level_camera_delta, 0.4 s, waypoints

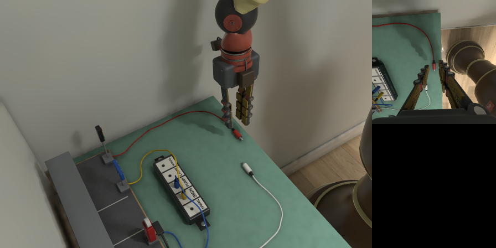R 102 676 588, 6 99 -10, 87 -1 48, 28. Camera 734, -2 76 64, 100 3 0

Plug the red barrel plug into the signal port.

R500537502500499501496
